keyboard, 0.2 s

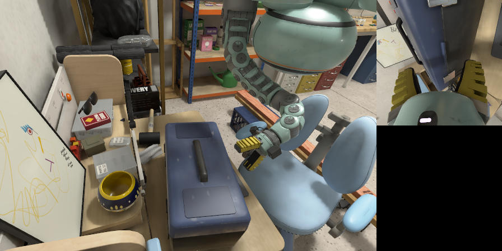R 206 479 433, -80 48 -36, 49 87 6, 76. Camera 649, 4 63 78, 100 -6 0

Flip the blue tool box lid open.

> f3 x1
